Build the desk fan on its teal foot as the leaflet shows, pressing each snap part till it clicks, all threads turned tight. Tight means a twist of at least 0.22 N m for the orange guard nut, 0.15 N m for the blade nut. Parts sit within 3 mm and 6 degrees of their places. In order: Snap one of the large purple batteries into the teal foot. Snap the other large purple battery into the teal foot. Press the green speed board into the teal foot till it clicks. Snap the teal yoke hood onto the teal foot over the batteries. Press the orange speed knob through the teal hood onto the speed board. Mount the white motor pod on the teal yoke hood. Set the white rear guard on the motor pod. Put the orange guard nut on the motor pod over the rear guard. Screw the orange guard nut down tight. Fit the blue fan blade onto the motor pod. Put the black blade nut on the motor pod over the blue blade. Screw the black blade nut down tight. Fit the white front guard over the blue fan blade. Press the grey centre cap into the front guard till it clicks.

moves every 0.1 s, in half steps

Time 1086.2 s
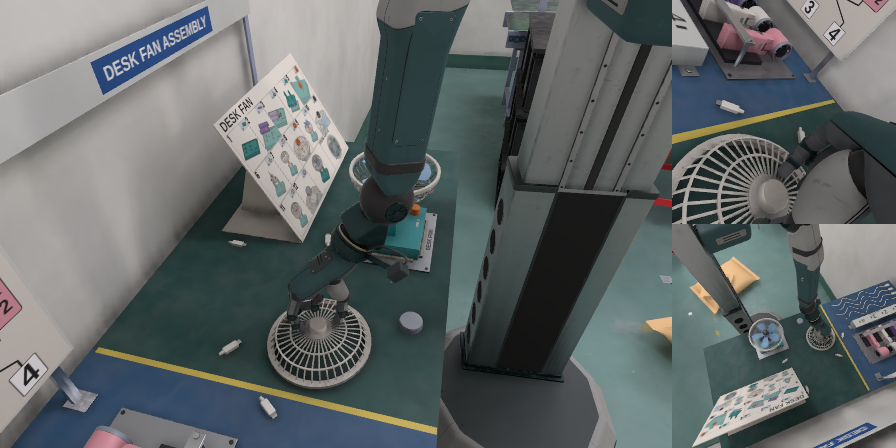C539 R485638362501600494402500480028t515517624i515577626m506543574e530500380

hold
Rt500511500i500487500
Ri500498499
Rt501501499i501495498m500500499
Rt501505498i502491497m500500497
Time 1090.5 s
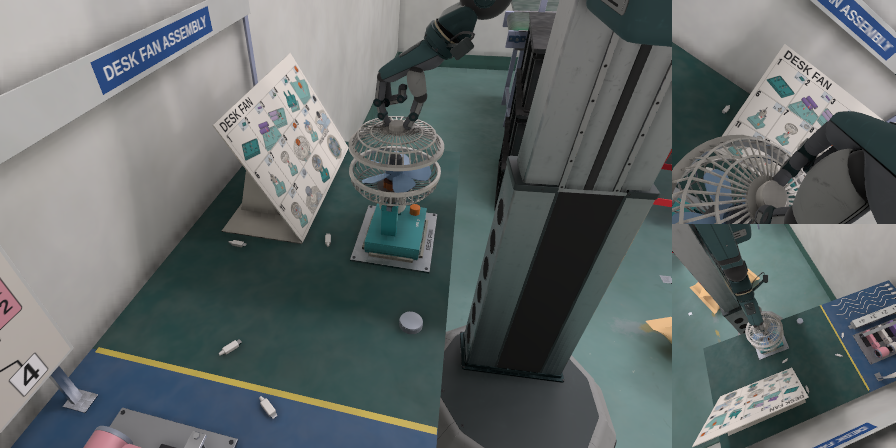C539 R520584429497600493409500541012t516527624i516565625m507544563e548444425

R501506502
R500512500
R500514500
R500516500
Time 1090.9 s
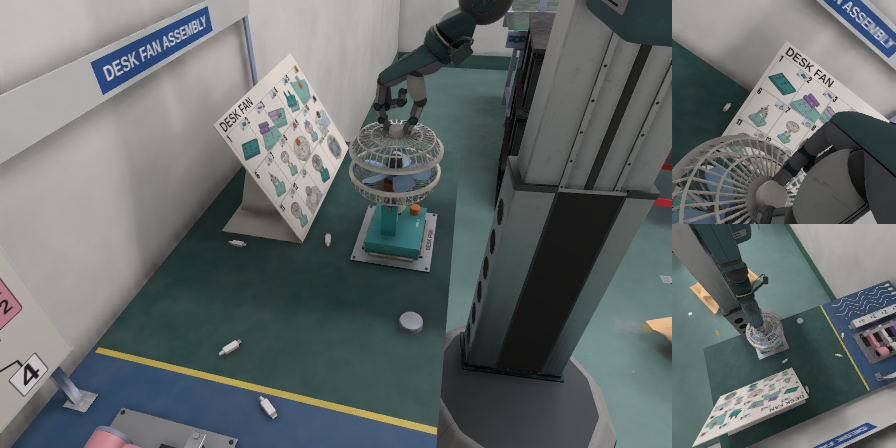C539 R520586429497600493409501541012t516527624i516565625m507544563e546446426

R500518500
R500526500
R500530500
R500526500
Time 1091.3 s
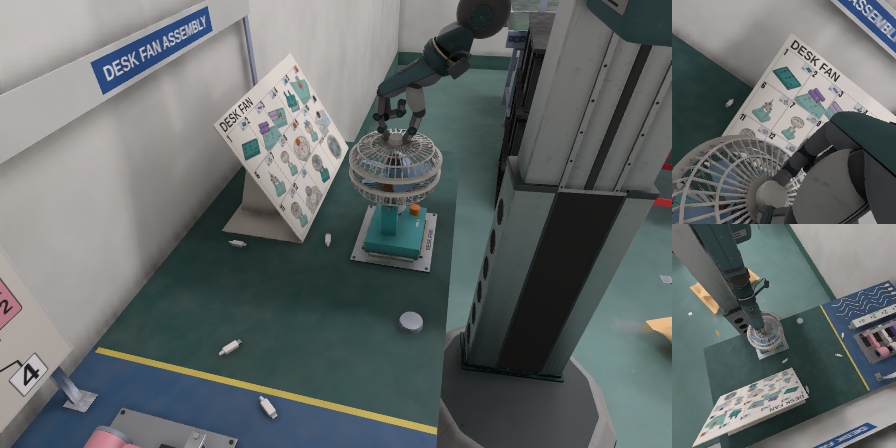C539 R520592429497600493409500541012t516527624i516565625m507544563e543451427

R500516500
R500512500
R503512500
R500510500
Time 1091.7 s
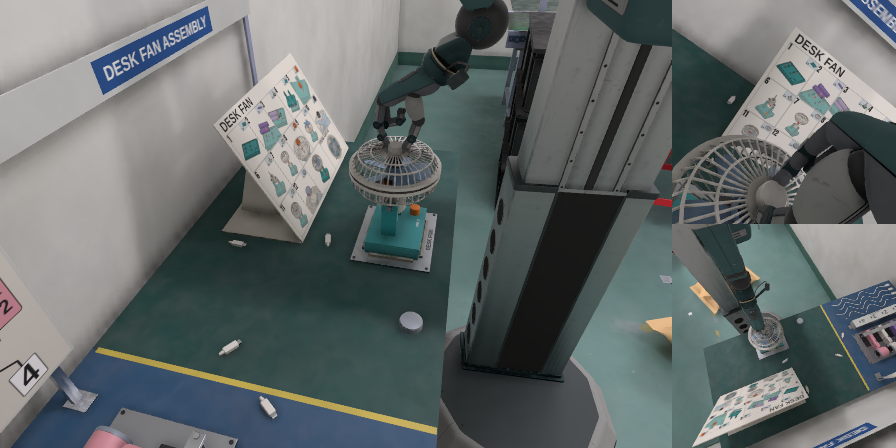C539 R520595429497600493409500541012t516527624i516565625m507544563e541455428

R500510500
R500512500
R502514499
R502514499
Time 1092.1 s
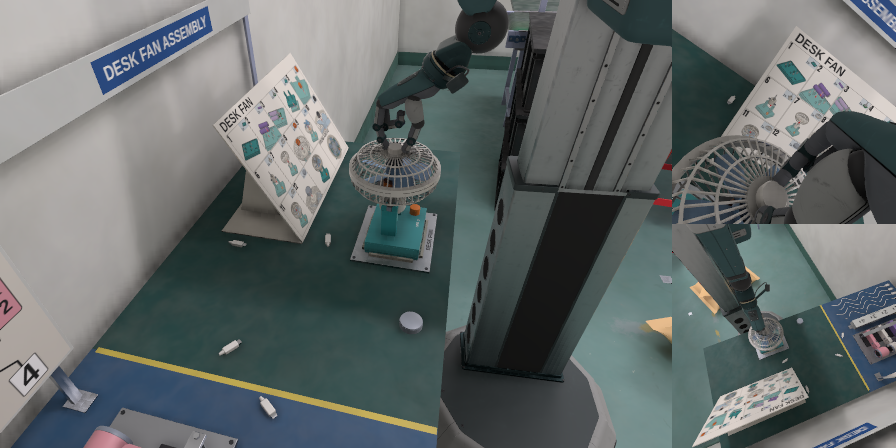C539 R520596429497600493409500541012t515527623i516564625m507544563e540456428

hold
R503504500
R503498500
R500496500499500498500
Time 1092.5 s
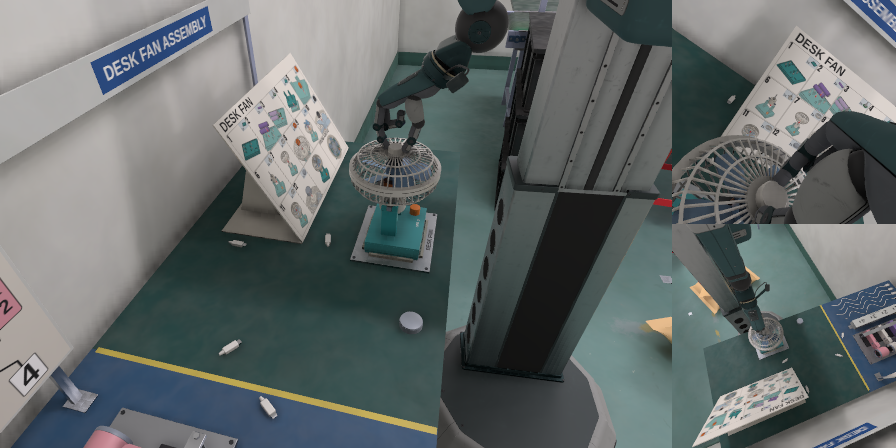C539 R520596429497600493409500541013t515527623i516565625m507544563e540456428

hold
hold
hold
R500504500t501514497i502485496
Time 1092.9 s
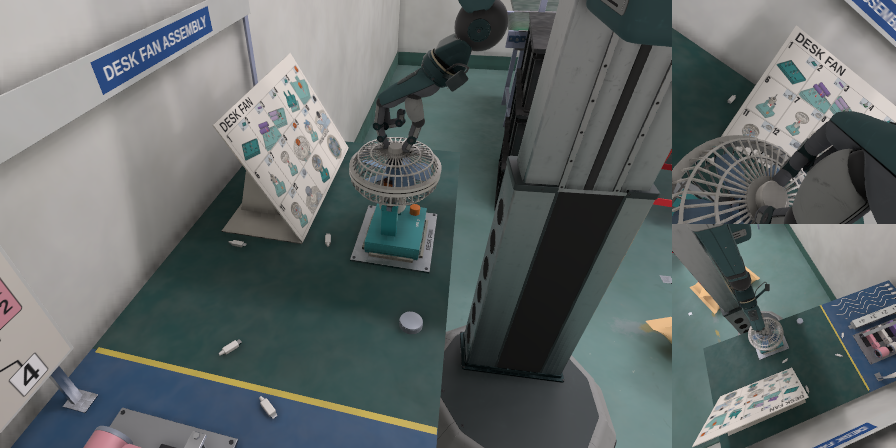C539 R520595429497600493409501541013t515527623i516565625m507544563e541455428

R500508500t502523493i504476491m500500501
R500510500t503528490i505472488
R502514499t503529490m500501500
R502518499t503529489
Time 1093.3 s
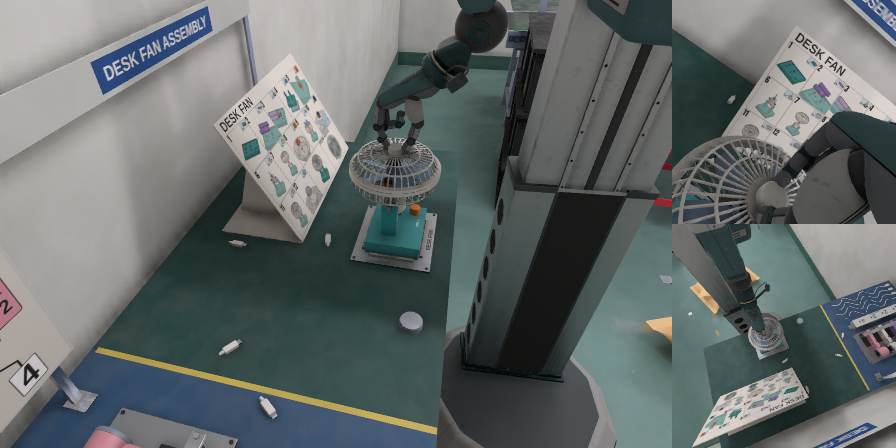C539 R520596429497600493409500541012t515527624i515563624m507545564e540456428

R503522500i505472488
hold
hold
hold
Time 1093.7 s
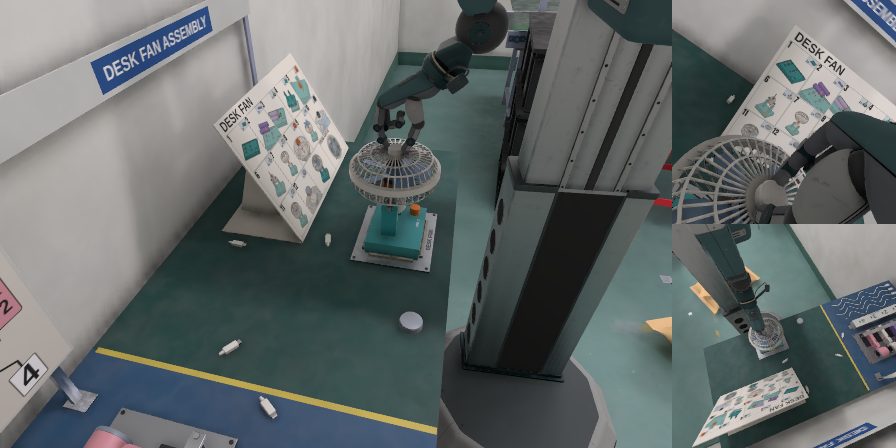C539 R520596430496600493409500542012t517528623i517563625m507545563e540457428

R500518497
R500508497
R500496497
R500494497499500498500
hold
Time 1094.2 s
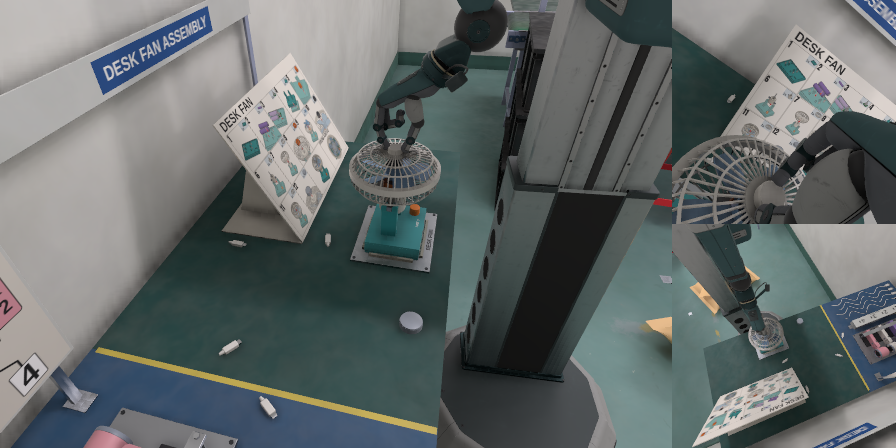C539 R520596430497600492409501542011t516528623i517563625m507545563e541456428

hold
Rt502527490i503473488
Rt501514496i501486495
Rt501500500i501500500
